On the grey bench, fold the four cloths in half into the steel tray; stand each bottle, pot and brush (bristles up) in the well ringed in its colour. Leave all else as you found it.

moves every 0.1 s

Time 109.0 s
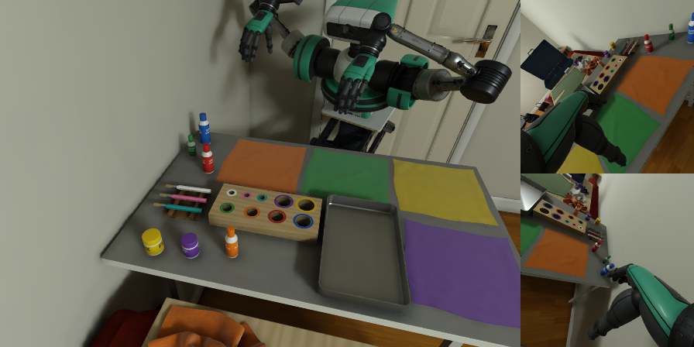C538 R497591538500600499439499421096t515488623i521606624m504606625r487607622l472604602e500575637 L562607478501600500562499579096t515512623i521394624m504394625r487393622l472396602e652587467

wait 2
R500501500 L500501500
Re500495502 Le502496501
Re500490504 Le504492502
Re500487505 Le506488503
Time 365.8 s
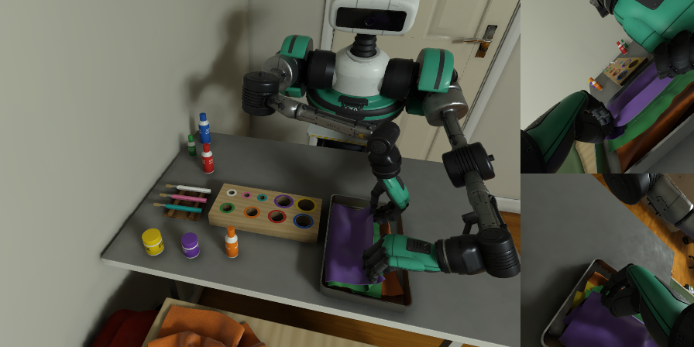C538 R570644398467594510591534475000t516545622i522557625m504555624r487551621l472553609e496588447 L558645355466594509584534458000t516458623i521445626m504446625r487451622l472449609e625618412

R511507499 L512507498
R509505499 L509505499
R506504499 L506504499
hold
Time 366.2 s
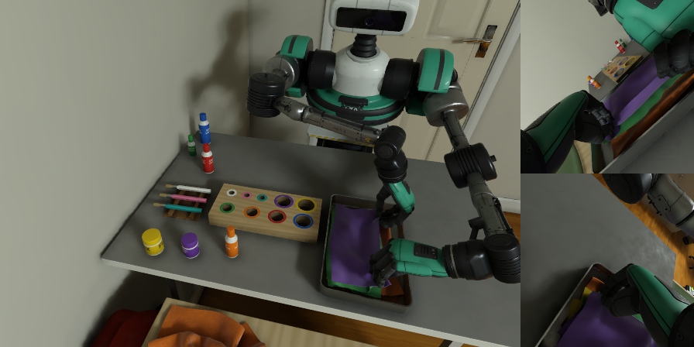C538 R573646397467594510591534475000t516545622i522557625m504555624r487551621l472553609e500588446 L561647355466594509584534458000t516458623i521445626m504446625r487451622l472449609e627619413

L501500500
hold
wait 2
R501500500
R501500500500500499500 L500500500500499499500
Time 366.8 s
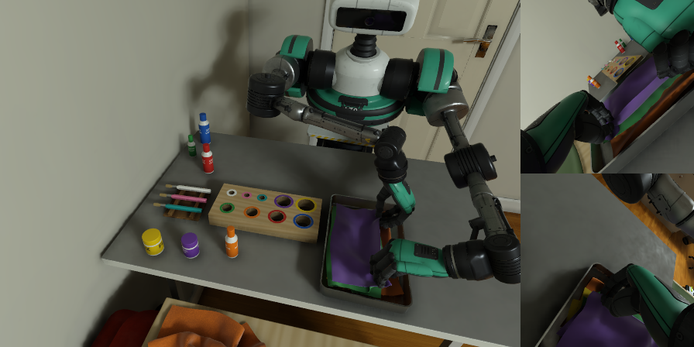C538 R573646397467594510591534475000t516545622i522557625m504555624r487551621l472553609e500589446 L561647355467594509584534458000t516458623i521445626m504446625r487451622l472449609e627619413

L501500500500499498500
R500500500499499498500 L501500500500499498500
R501501500499499497500 L501500500500499498500
R501501500499500497500 L501501500499499497500
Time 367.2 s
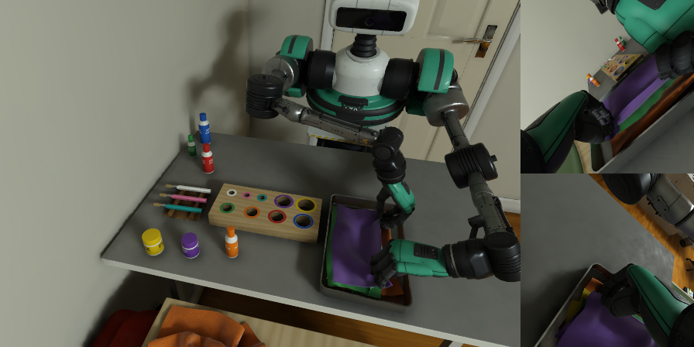C538 R574647397471595509592531475000t516545622i522557625m504555624r487551621l472553609e499589446 L562647355469595509586531460000t515458623i521445626m504446625r487451622l472449609e627619413

R501501500499500497500 L502501500499499496500
R501500500499500497500 L502500501499498497500
R501501500499499497500 L501500501500498497500
R501501500499499497500 L501500500500498497500
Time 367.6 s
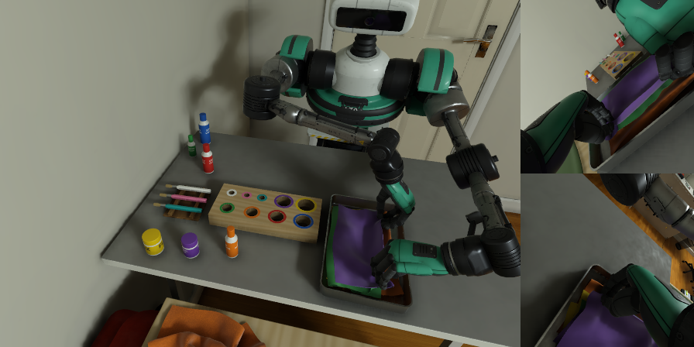C538 R574647397474596507593527475000t516545622i522557625m504555624r487551621l472553609e497591447 L562648355474596507588527461000t515458623i521445626m504446625r487451622l472449609e628620413

R501501500499500497500 L501500500500499497500
R501500500499500497500 L501500500499499497500
R501500500499500497500 L501500500499498497500
R501500500499500497500 L502500500500498497500
